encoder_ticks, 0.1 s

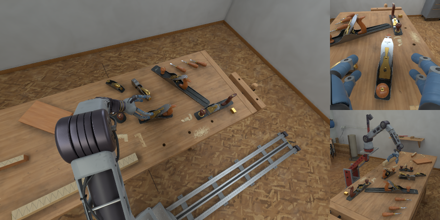R joints 19 52 93 108 -62 47, 707 -401 179, -23 -81 -55, -97 26 2, 105, tips 18 -61 147, 18 60 146, -18 60 146, -18 -60 146. Torso joints 555. Base. Camera 351 -156 948, 31 -37 -87, -61 -78 11
2265,2635,3103,3282,1344,2587,105,18,-61,147,18,60,146,-18,60,146,-18,-60,146,555,0,0,2048

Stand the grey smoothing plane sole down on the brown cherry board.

2286,2669,3039,3337,1326,2574,105,18,-60,147,18,60,146,-18,60,146,-18,-60,146,555,0,0,2048
